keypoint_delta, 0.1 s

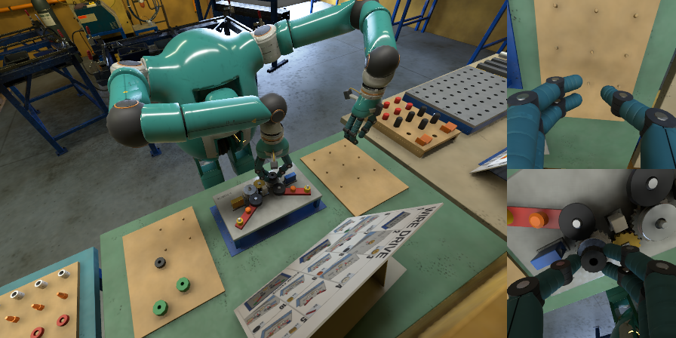R 20 542 469, 0 100 1, -100 0 -6, 21, tips 0 -19 146, 12 20 147, -12 18 147. L 296 499 573, 1 100 0, 86 -1 50, 19, tips 0 19 145, 12 -18 147, -12 -18 147. Base. Camera 650, -5 74 67, 100 7 0

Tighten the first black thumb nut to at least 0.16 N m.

R500500499484500494516500506t500511495i500490496m500491496 L500500500496500498504500502t500499500i500501500m500500500 B500500500
